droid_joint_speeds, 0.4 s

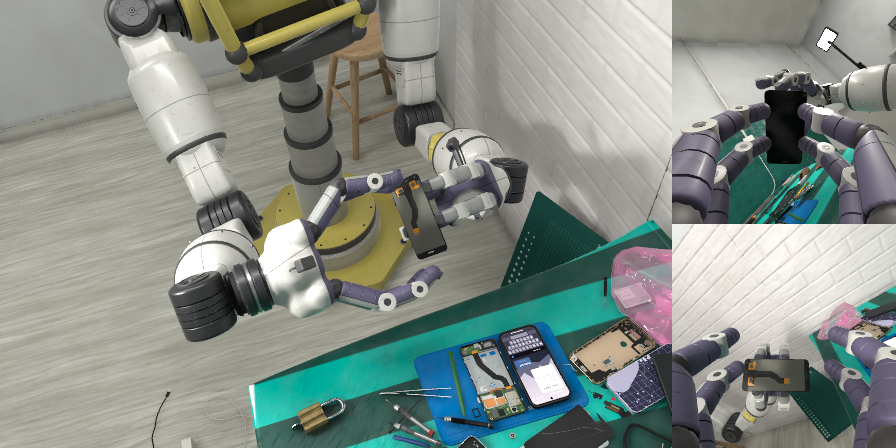R joints 50 -1 14 80 82 -101 72, 844 -128 233, 8 100 -3, 82 -8 -57, 135, tips 29 -80 235, 29 80 234, -29 80 235, -29 -80 235. L joints 21 -11 -5 95 102 -56 -34, 775 -53 176, 31 -80 51, -51 -60 -62, 40, tips 29 33 234, 29 -33 234, -29 -33 234, -29 37 234. Torso joints 425. Camera 1423 -423 1011, -63 20 -75, 44 89 -13

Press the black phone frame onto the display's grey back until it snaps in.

[0.54, 0.27, -0.50, -0.83, -0.20, 0.02, -0.69, 0.33, 0.000, 0.000, 0.000, 0.000, 0.000, 0.000, 0.000, 0.000, 0.000, 0.000, 0.000, 0.000, 0.00, 0.00, 0.00, -0.01, 0.00, 0.00, 0.00, 0.87, 0.000, 0.000, 0.000, 0.000, 0.000, 0.000, 0.000, 0.000, 0.000, 0.000, 0.000, 0.000, 0.000]
